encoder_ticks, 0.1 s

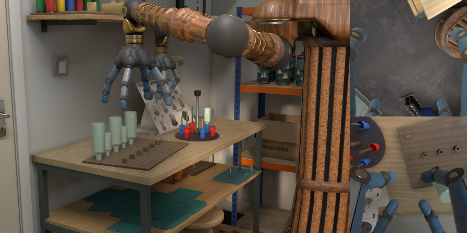R joints 53 103 -90 113 100 -85 32, 632 -236 1075, 3 -2 -100, 89 46 1, 69, tips 0 -44 179, 44 0 179, 0 44 179, -44 0 179. L joints 84 96 -75 123 103 -99 130, 503 447 1135, 0 0 -100, 0 -100 0, 195, tips 0 110 179, 110 0 179, 0 -110 179, -110 0 179. Torso joints 309. Base. Camera -25 1847 1357, 27 -95 -18, -96 -27 0
2652,3225,1019,3332,3189,1086,2414,69,0,-44,179,44,0,179,0,44,179,-44,0,179,3008,3141,1195,3447,3223,920,3533,195,0,110,179,110,0,179,0,-110,179,-110,0,179,309,0,0,2048

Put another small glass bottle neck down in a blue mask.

2575,3209,999,3269,3178,1091,2391,69,0,-44,179,44,0,179,0,44,179,-44,0,179,3008,3142,1196,3447,3225,920,3532,195,0,110,179,110,0,179,0,-110,179,-110,0,179,309,0,0,2048
